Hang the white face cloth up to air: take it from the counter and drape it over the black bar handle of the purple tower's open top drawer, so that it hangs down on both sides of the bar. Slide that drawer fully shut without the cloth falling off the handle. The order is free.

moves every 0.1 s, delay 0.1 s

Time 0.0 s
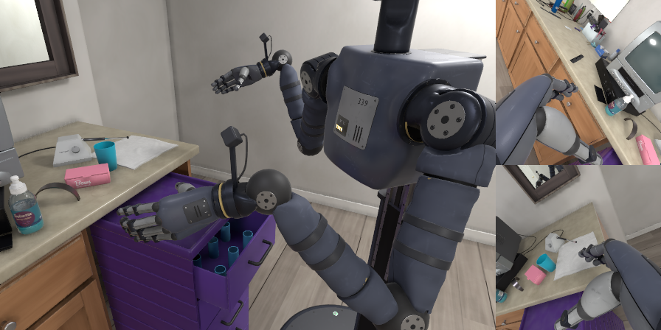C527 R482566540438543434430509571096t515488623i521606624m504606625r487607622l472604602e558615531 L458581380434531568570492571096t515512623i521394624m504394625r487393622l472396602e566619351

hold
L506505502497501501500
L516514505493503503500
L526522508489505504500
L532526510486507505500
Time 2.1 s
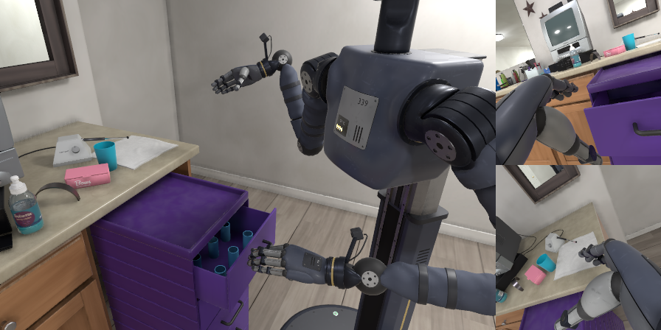C527 R482566540439543434430509571096t515488623i521606624m504606625r487607622l472604602e558615531 L517642403442570542576565497096t515512623i521394624m504394625r487393622l472396602e635609350

L498544514485508505500
L496543515485507505500
L496535512487506505500
L498525509491504503500
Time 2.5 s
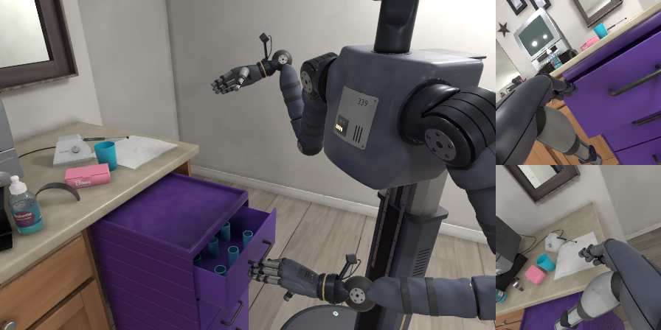C527 R482566540439543434430509571096t515488623i521606624m504606625r487607622l472604602e558615531 L516661409440573532569568474096t515512623i521394624m504394625r487393622l472396602e631614358

L499515505495502501500
hold
L500501500
hold
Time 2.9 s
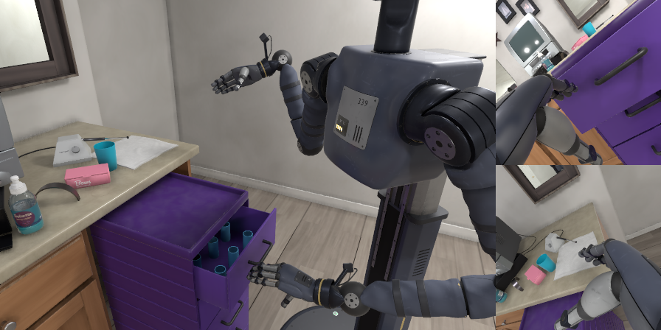C527 R482566540439543434430509571096t515488623i521606624m504606625r487607622l472604602e558615531 L516667410440574529567567468096t515512623i521394624m504394625r487393622l472396602e629617362

L500500500500500500500
L495500502
L487500505
L481500508
L479499510
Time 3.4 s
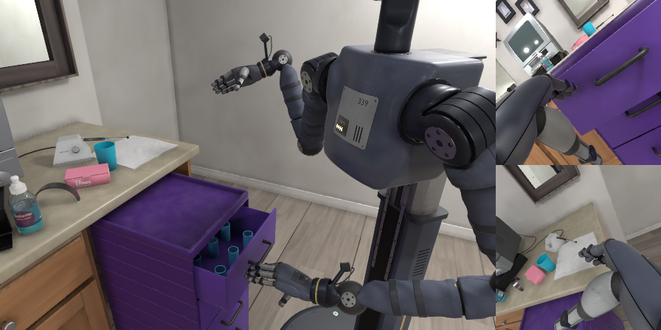C527 R482566540438543434430509571096t515488623i521606624m504606625r487607622l472604602e558615531 L513667412440574529567567468096t515512623i521394624m504394625r487393622l472396602e626618362

L479499511
L478499511
L476500511
L476500511
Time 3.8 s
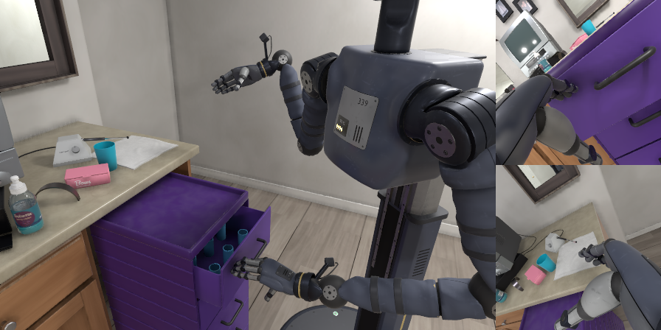C527 R482566540439543434430509571096t515488623i521606624m504606625r487607622l472604602e558615531 L504667416440574529567567468096t515512623i521395624m504395625r487393622l472396602e617622363

L478500510m500498500
L480500510
L484500508500499500500i500499500
L489499505
